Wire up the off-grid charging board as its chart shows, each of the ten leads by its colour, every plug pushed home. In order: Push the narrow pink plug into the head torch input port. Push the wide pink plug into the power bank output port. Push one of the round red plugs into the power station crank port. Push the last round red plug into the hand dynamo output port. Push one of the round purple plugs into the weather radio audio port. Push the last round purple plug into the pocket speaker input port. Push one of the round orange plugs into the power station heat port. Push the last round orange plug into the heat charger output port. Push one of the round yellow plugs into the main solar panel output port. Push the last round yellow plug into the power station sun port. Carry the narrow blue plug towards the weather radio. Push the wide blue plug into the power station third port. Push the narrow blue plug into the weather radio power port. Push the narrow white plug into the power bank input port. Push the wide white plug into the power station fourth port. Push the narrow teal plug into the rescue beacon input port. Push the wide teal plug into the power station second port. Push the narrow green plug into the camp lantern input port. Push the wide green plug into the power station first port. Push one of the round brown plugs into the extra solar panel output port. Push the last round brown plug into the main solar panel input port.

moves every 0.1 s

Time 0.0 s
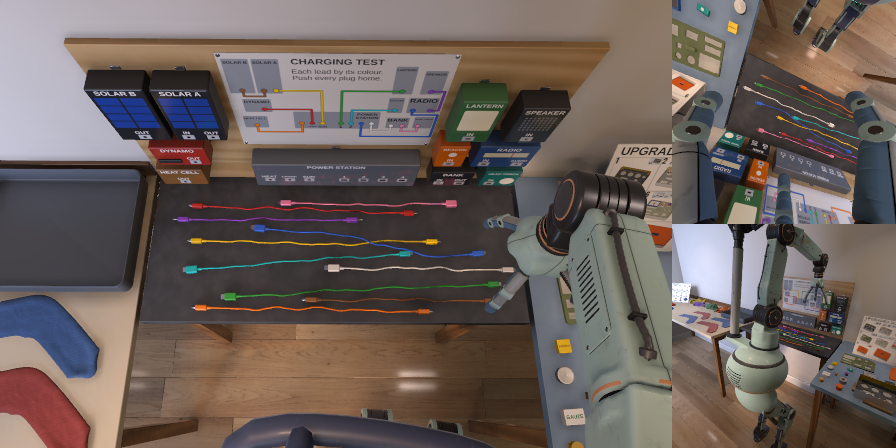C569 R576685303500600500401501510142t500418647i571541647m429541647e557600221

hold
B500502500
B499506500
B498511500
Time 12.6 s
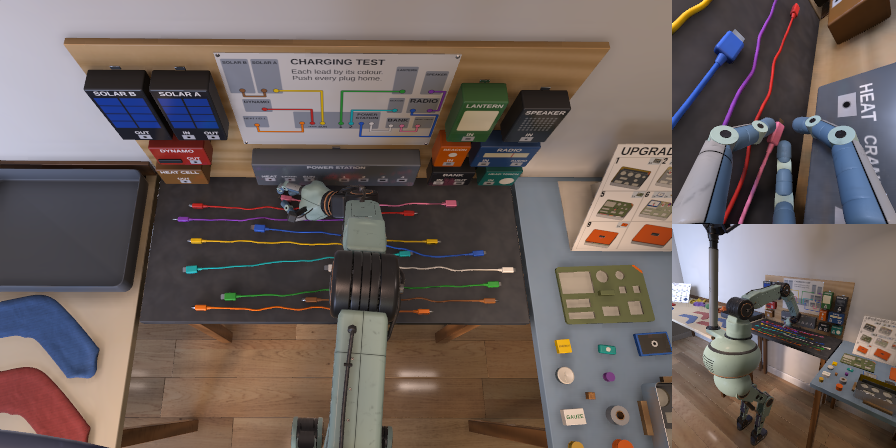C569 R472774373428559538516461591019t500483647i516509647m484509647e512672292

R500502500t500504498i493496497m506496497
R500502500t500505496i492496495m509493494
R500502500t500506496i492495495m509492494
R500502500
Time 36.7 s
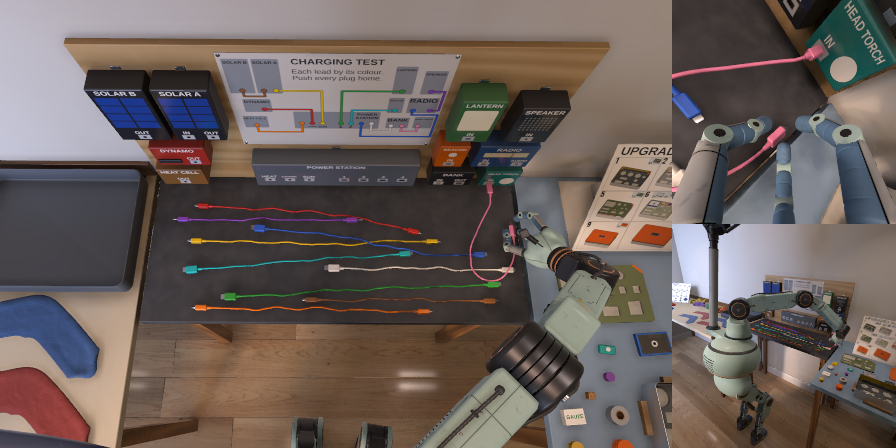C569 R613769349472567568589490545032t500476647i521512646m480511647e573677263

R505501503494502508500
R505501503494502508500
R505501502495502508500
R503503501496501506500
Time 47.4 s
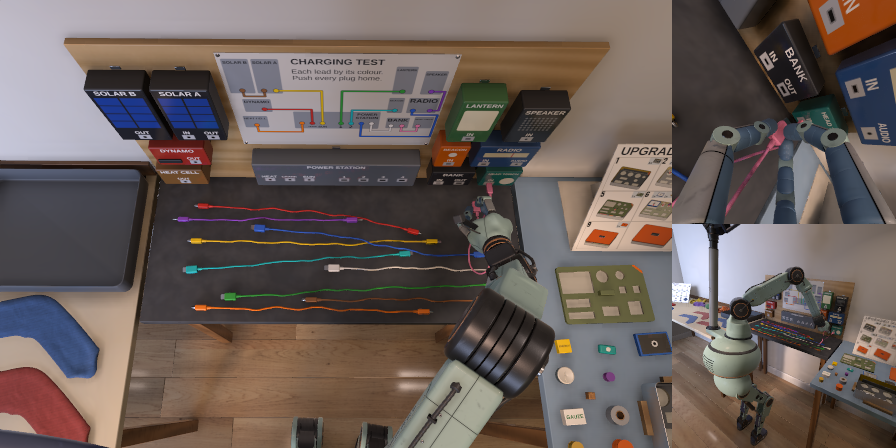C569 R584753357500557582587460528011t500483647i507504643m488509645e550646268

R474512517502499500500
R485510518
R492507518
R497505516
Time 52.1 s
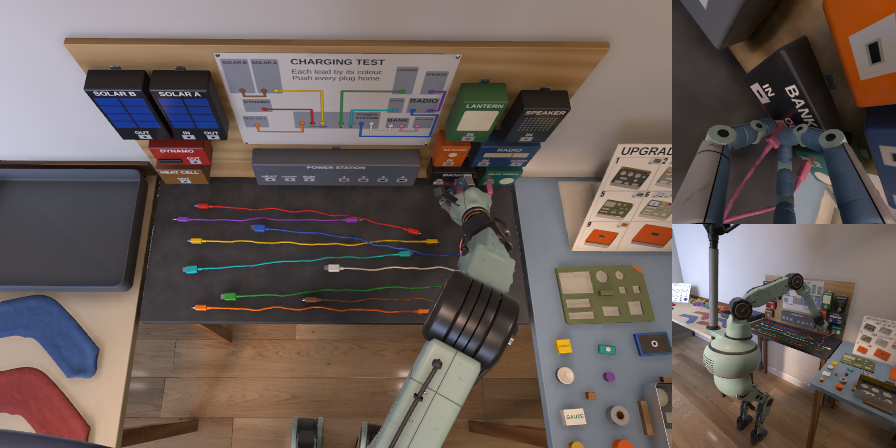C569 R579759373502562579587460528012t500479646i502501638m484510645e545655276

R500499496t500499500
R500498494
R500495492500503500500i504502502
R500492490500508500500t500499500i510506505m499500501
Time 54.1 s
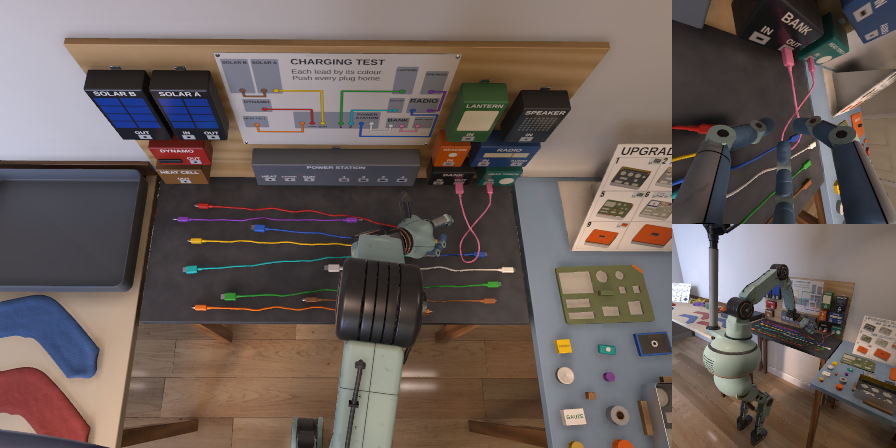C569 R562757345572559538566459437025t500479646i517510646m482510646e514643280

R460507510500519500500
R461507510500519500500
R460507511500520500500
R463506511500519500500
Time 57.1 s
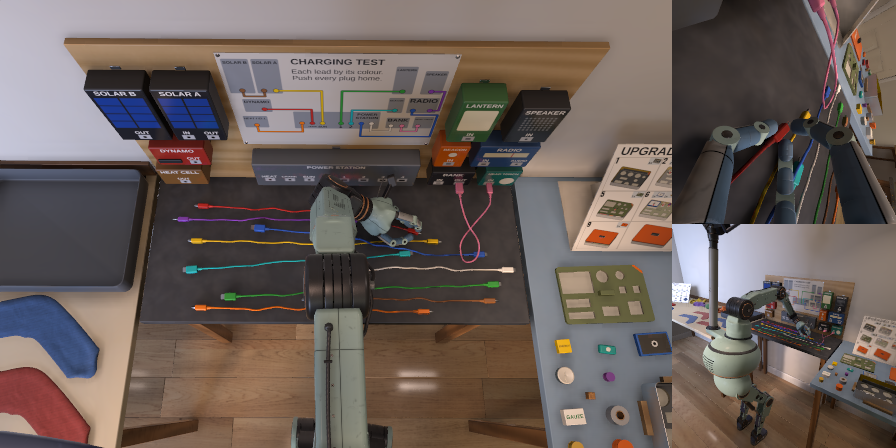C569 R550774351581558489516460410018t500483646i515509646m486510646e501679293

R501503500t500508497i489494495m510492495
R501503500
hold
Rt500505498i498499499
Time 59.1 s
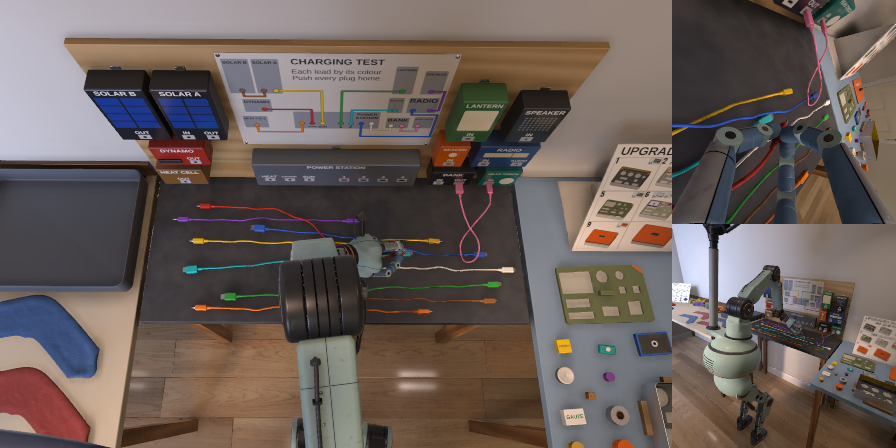C569 R538761331576558528557460428002t500488645i503502641m492509645e496644281

R480493485499482500500
R478494494499482500500
R475495502500483500500
R471496510501483500500
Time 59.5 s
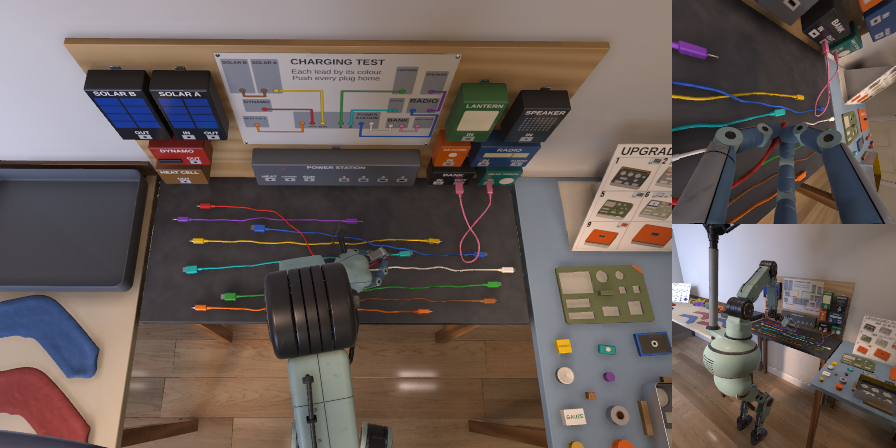C569 R527758328566558548574460446002t500488645i503502641m492509645e493638276

R469496516501482500500
R468497519500482500500
R468497519500483500500
R467497520501482500500
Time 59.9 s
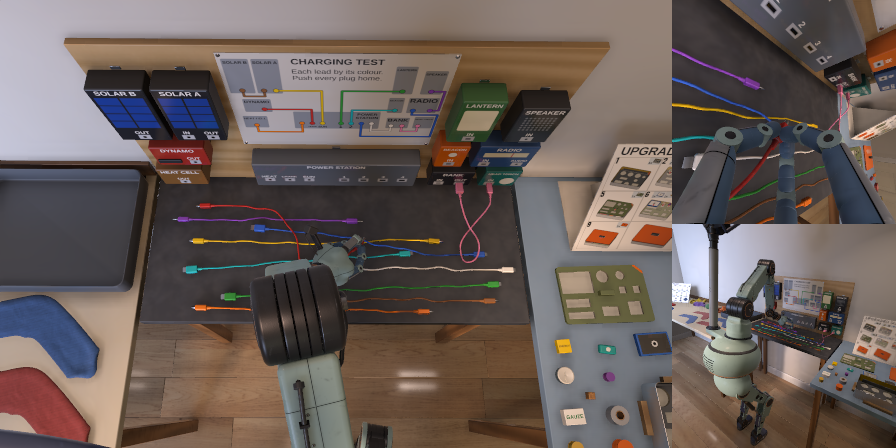C569 R513757336551558563586460467002t500488645i503502641m492509645e489637275

R468497520501481500500
R468497520501481500500
R468496520501482500500
R468496520501482500500
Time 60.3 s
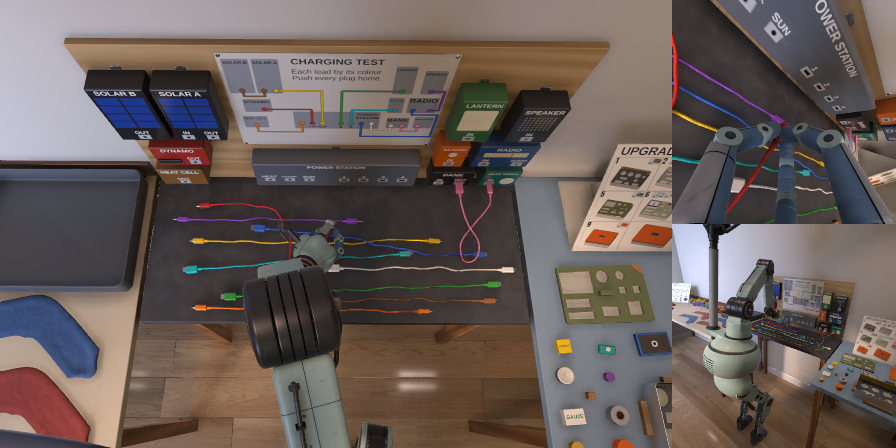C569 R498755346532557576591460491002t500488645i503502641m492509645e488636275

R468496520500482500500
R469497520500482500500
R469497521501482500500
R471497520501483500500
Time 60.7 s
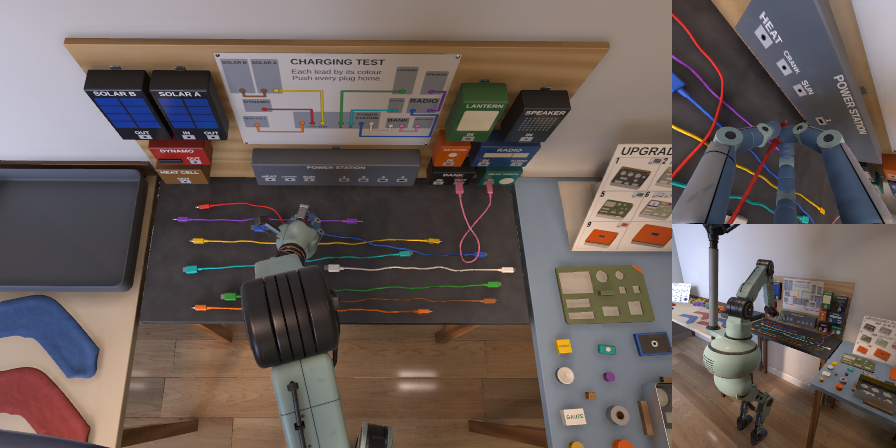C569 R484754355512556582590459515002t500488645i503502641m492509645e487637275

R474497518501484500500
R482499519501489500500
R490502520500493500500
R495503519
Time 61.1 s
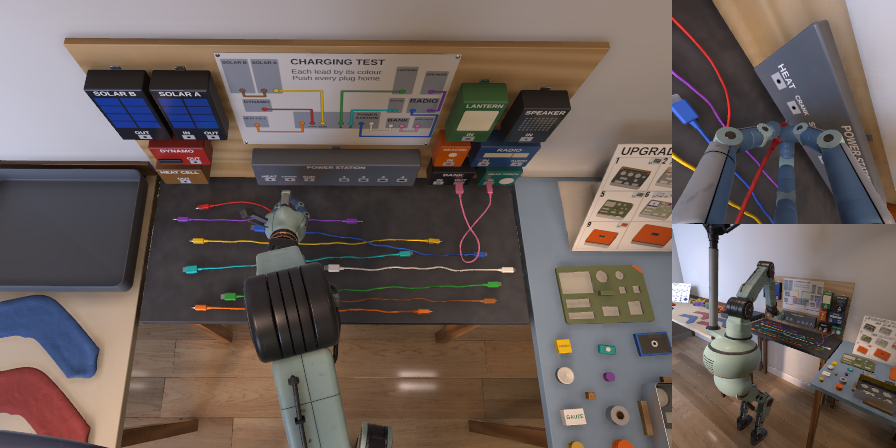C569 R475754363498555583586458530002t500488645i503502641m492509645e488639277

R499504516
R500502510
R500501504
hold
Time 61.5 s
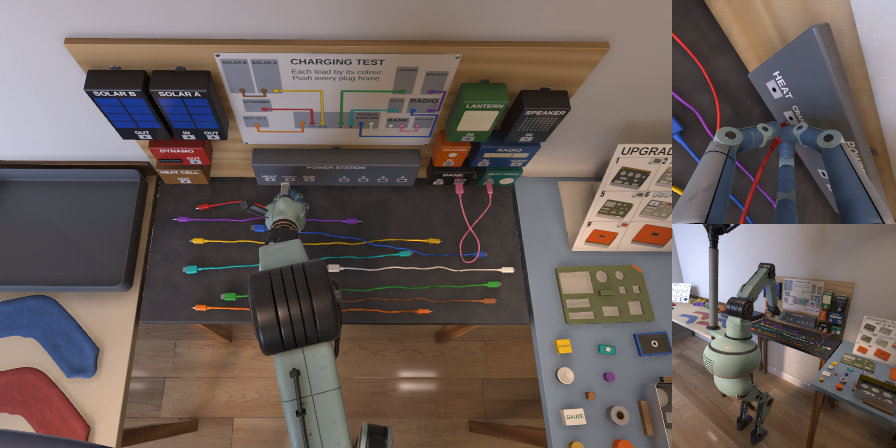C569 R474755368497556583586459531002t500488645i503502641m492509645e488642278

R500500501
hold
hold
hold
R500501501504500501500
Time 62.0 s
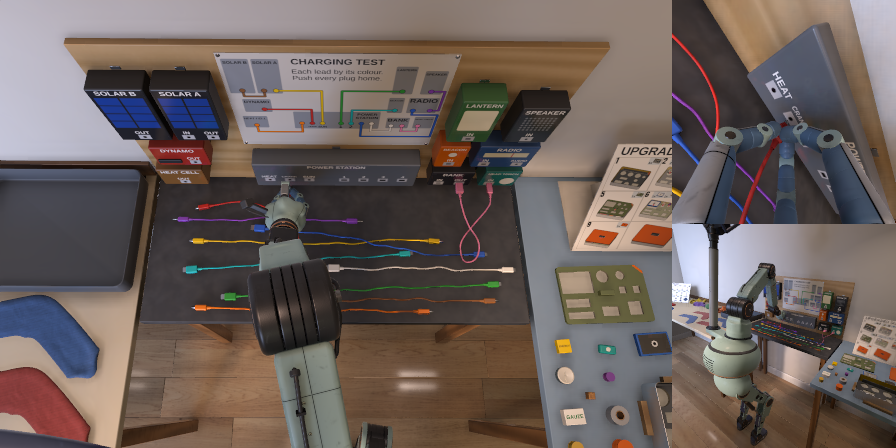C569 R474755368497556583586459531002t500488645i503502641m492509645e488642278

R500502502508501501500
R500502502510502500500
R500502502509502500500
R500502502506501500500
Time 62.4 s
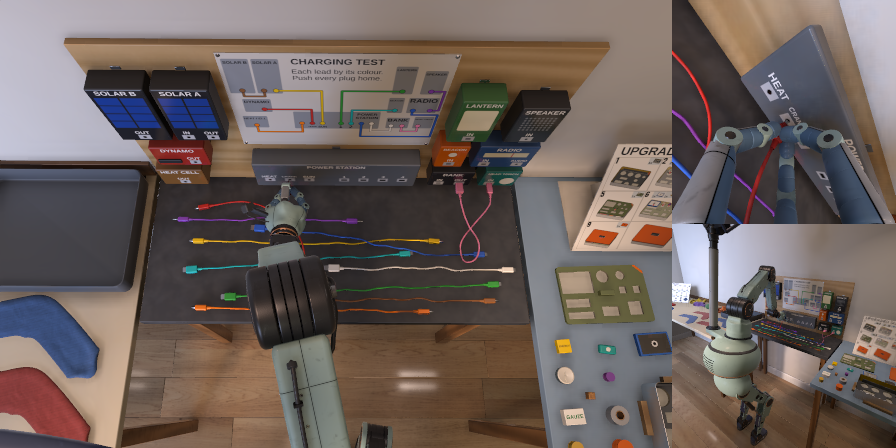C569 R474755369499545589587456523002t500488645i503502641m492509645e487647281

R501503503
R502503503
R502502503
R501501503
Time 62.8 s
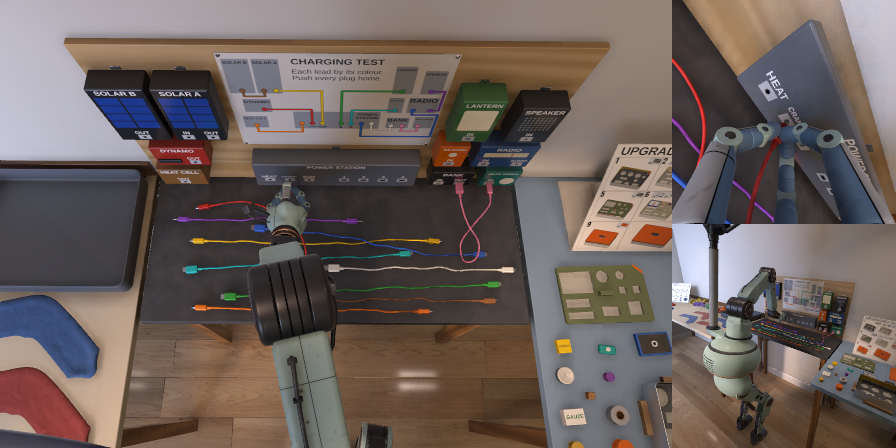C569 R475756370499543590587455522002t500488645i503501641m492509645e487649282

R500501504
R500501506
R500501506
hold
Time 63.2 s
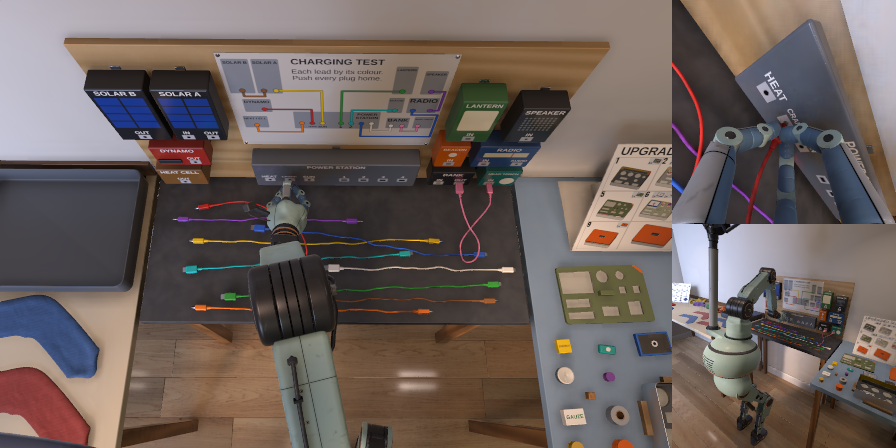C569 R475756371499543590587455522002t500488645i502501641m492509645e487649282

hold
R501502507502496500500t500514493i490495494m516487488
R502502510504494500500t500515491i489495492m518486486
R500502510504502500500t500516491
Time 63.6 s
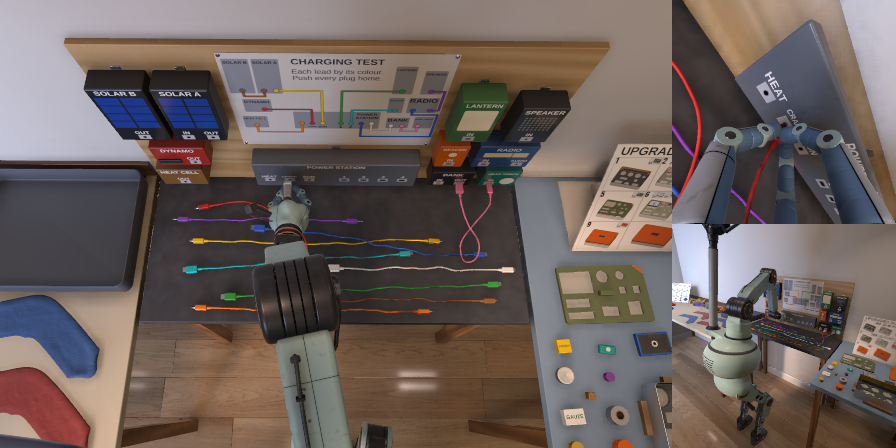C569 R475756372495540591586455525001t500488645i502501640m492508644e488650283

R496502509502510500500m519486486
R498503507502504500500
R502503505503494500500t500515492
R502502506499496500500
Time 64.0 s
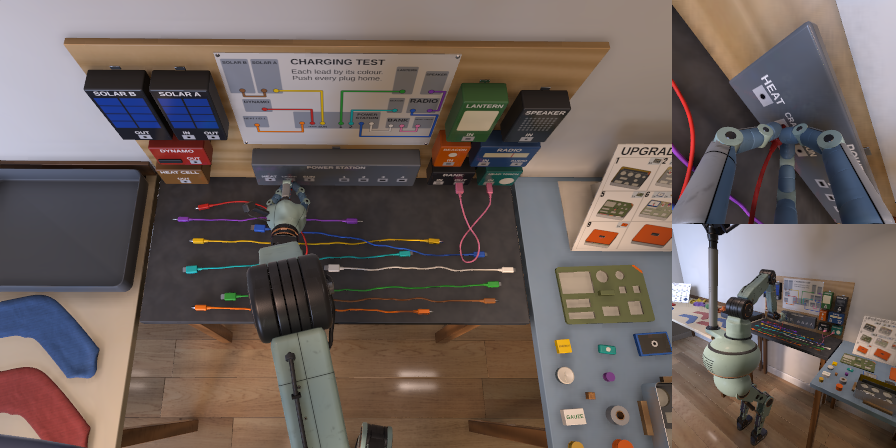C569 R475756373498537593586454520001t500489644i502501640m492509644e487652284

R500501507495503500500
R499501507497503500500
R500502506501499500500
hold
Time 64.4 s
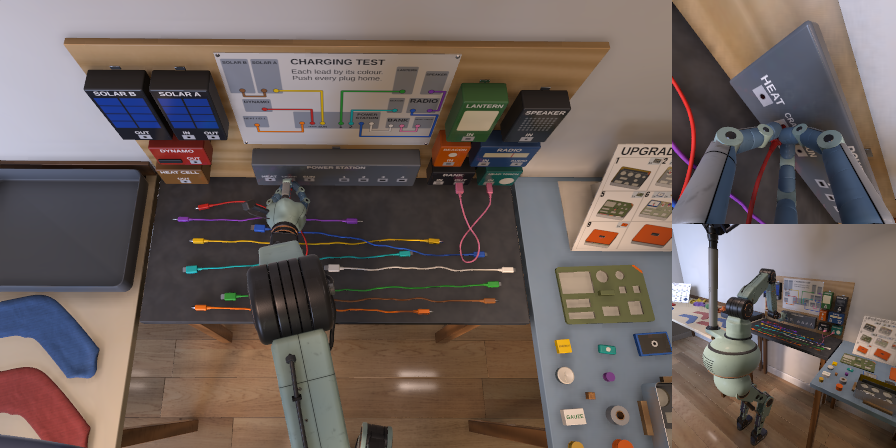C569 R475756373499540592587454521001t500489644i501501639m493510644e486651283

Ri491495494m518483485
hold
hold
R501502504t500508496i495497497m509491494
R501502502t500501500i499500500m500500501
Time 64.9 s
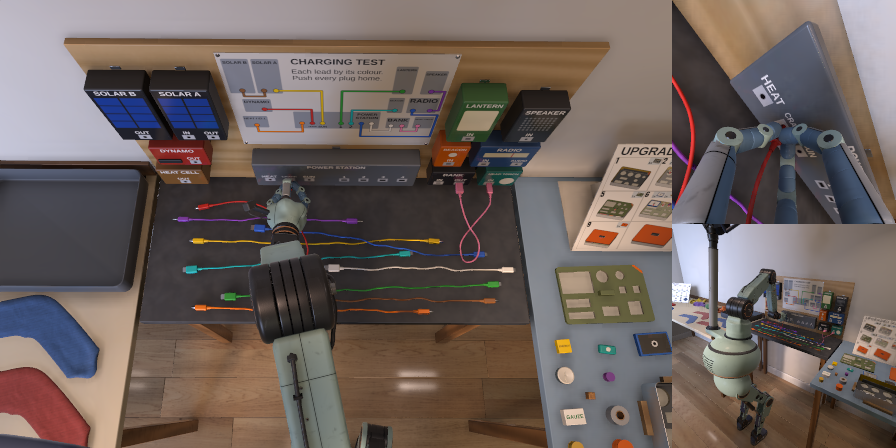C569 R475756373499539592586454521001t500488644i502501640m493510644e486651283

R500502502t500498500i502501500m498501500
R500502501t500496500i504502500m497502500
R501502500m497501499
R501501498
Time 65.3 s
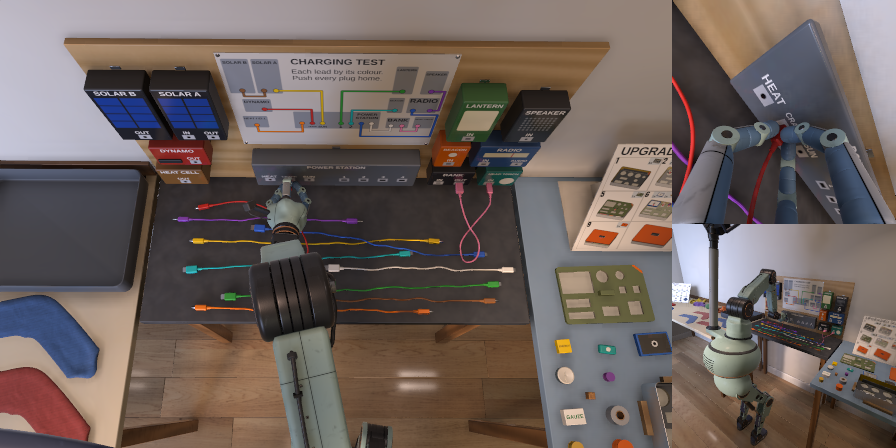C569 R475757373499539592586454521008t500485645i504503640m490512644e486652284

R500499496
R500497494t500499500i504503502m497500501
R500494492500496500500t500498501i508505505m496499502
R500491490499493499500t500497502i509505506m495499502
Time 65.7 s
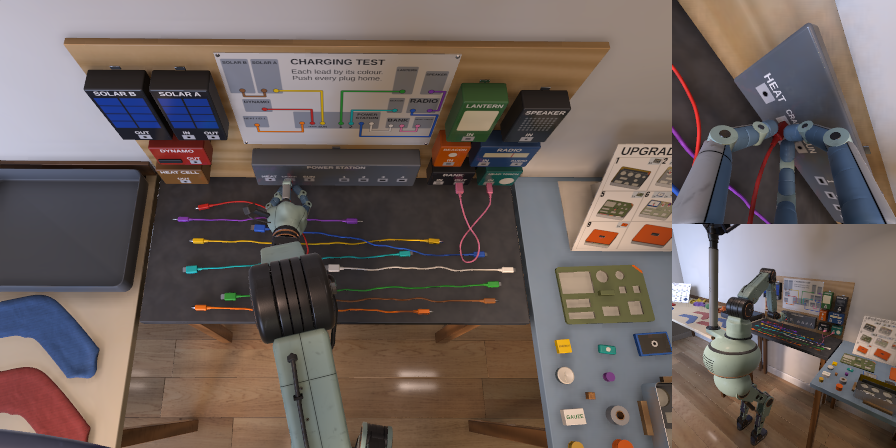C569 R475755370496539592586454523013t500483645i509505642m487512645e487650283

R501489487498491499500t500497501i508504504m496499501
R499488485498489499500t500497501i506503502m496500501
R496488482498487499500i504502501
R492487478498486498500i503502501
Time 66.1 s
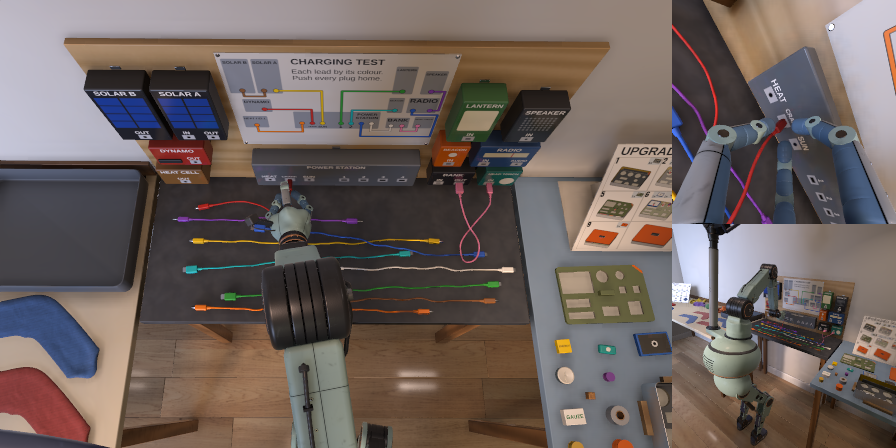C569 R474750364483542589580454537024t500480646i517510646m483511646e492642279

R487485473497484498500t500499500
R484484470497482498500t500498500i502501500m498500500
R481486471497481498500
R477491476497481498500m499500500
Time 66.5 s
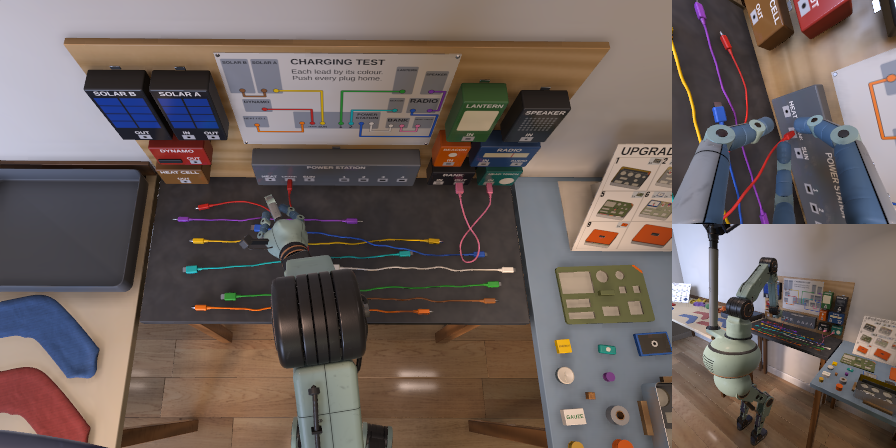C569 R466744351463546580567453558028t500478646i519511646m481511647e496633273

R472497484497481498500
R468503493497481499500
R466508503497481499500
R467513510497481498500
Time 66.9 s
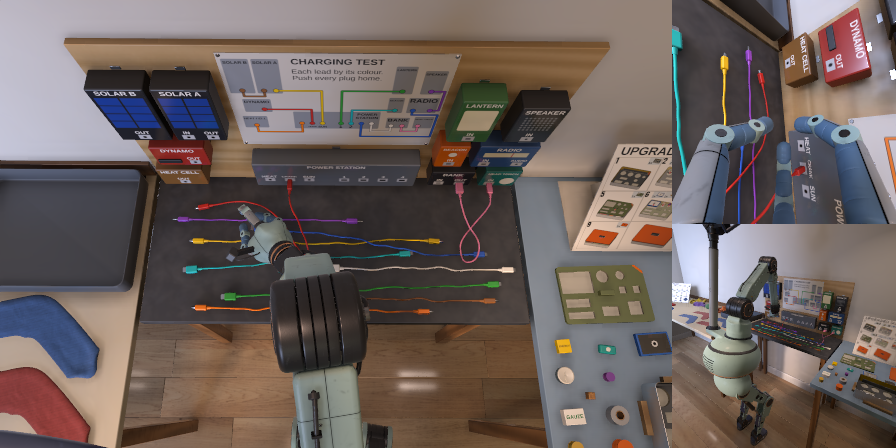C569 R453745347444550565547454576029t500477646i519511646m481511647e495633273

R472518518497481498500
R477520525498481498500
R482522530498481499500
R484523532497482499500
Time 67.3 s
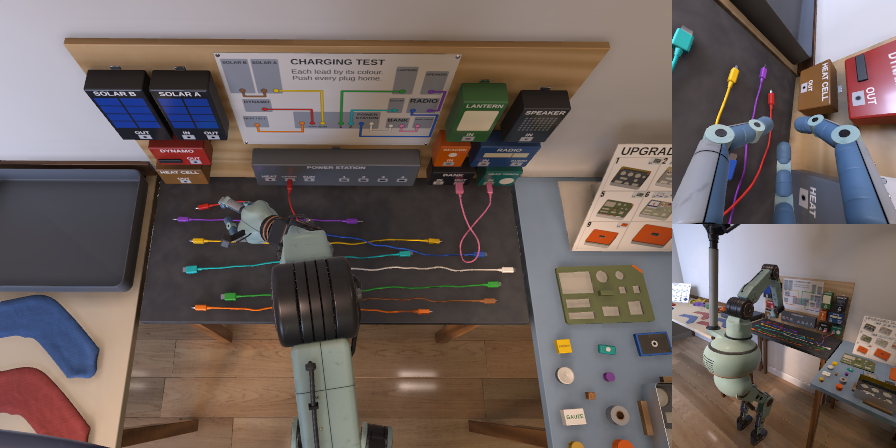C569 R442753356429554545522456587029t500477646i519511646m481511647e494646282

R486522529498483498500
R487519525499485498500
R490515517499488499500
R493512509499491499500
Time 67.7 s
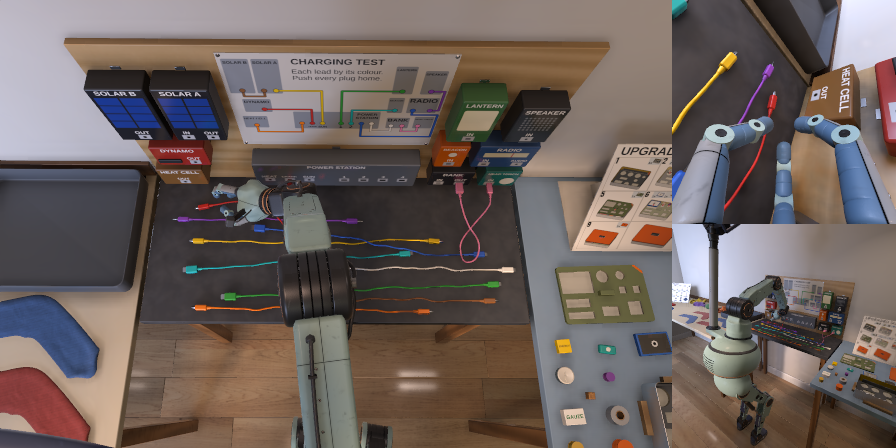C569 R436762366422557527501459591029t500477646i519511646m481511647e494664289

R494510505499493499500
R493510503499493500500
R494509502500494500500
R495508501500495499500
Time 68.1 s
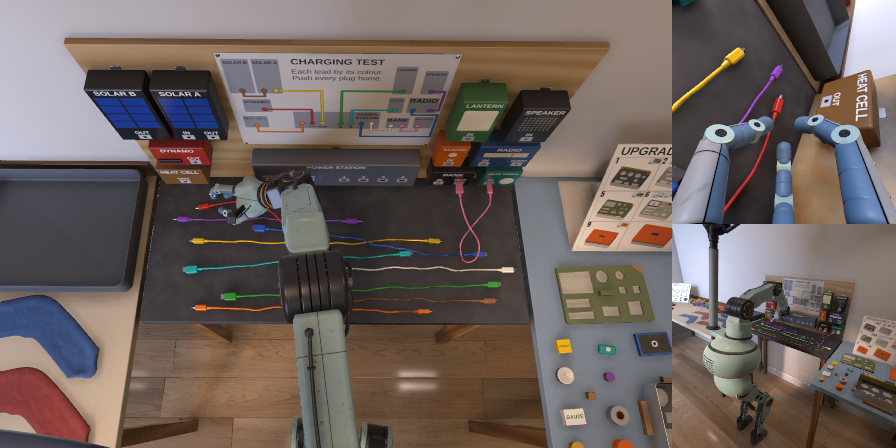C569 R433766368421558518491460591029t500477646i519511646m481511647e493673292

R497505501500496499500
R499503501
R500502500
hold
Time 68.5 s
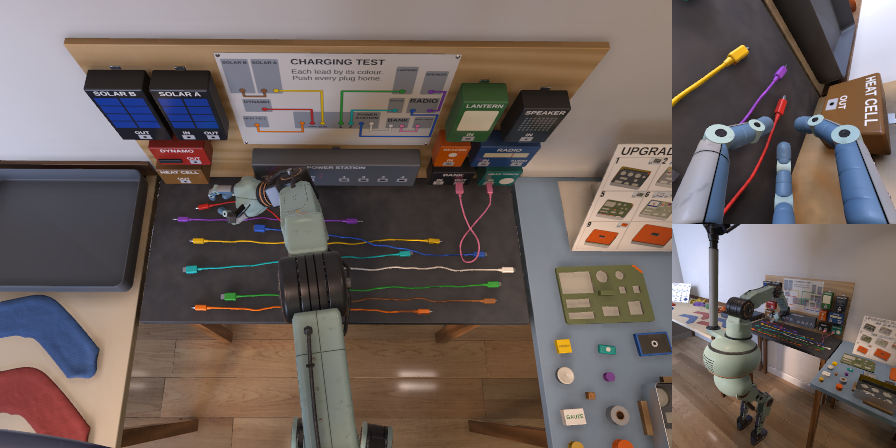C569 R433768368421559514487460591029t500477646i519511646m481511647e492676292

hold
hold
hold
R486501500499500500500
R472503500
